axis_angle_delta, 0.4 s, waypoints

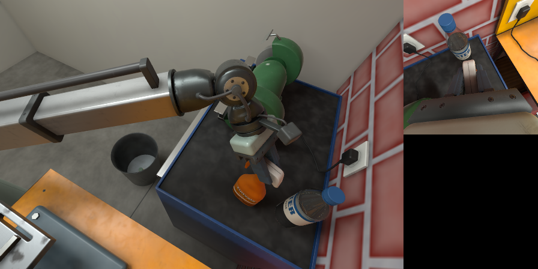R 487 -953 1091, -16 -62 -77, -97 25 0, 28. Camera 268 -871 1488, 49 20 -85, 46 -89 6

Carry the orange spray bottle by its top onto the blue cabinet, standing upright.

position: 0.0 0.1 -0.1; gripper: 6.6
